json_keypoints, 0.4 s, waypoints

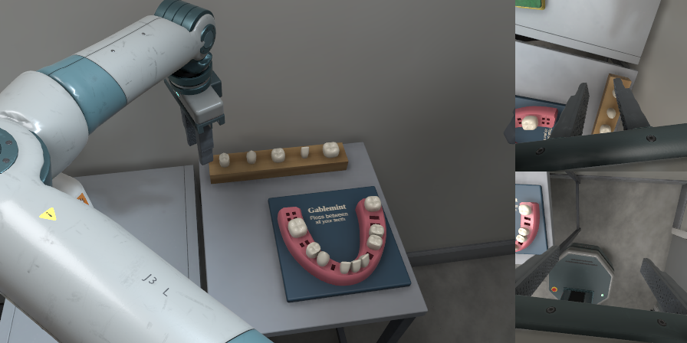R 537 -98 1023, 0 0 -100, 0 -100 0, 128. L 635 456 899, 6 2 -100, 87 48 7, 40. Camera 91 367 1506, 62 -2 -78, -3 -100 0
{"right": {"points": [537.2, -98.3, 1143.1, 537.0, -24.4, 1023.0, 537.0, -172.4, 1023.1]}, "left": {"points": [626.8, 453.4, 1019.1, 660.6, 470.4, 901.4, 608.4, 441.7, 897.4]}}

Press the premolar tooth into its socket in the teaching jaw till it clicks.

{"right": {"points": [536.8, -98.2, 1143.2, 536.6, -24.3, 1023.2, 536.6, -172.3, 1023.3]}, "left": {"points": [679.8, 414.3, 956.5, 721.0, 418.6, 839.9, 661.8, 412.7, 834.1]}}
